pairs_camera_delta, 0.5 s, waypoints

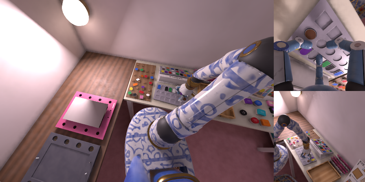R 335 42 766, 0 48 88, -100 -1 1, 37, tips 0 -27 132, 23 12 132, -23 13 133. Base. Camera 720, 0 -49 -87

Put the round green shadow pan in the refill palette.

position x=-174 y=-67 z=+38 rotation rx=-0.2 ry=+6.2 rz=+11.2 grip=+1 thumb thumb_x=+0 thumb_y=+0 thumb_z=+0 index index_x=+0 index_y=+0 index_z=+0 middle middle_x=+0 middle_y=+0 middle_z=+0 | base forward=+0 left=+0 turn_left=+0.0
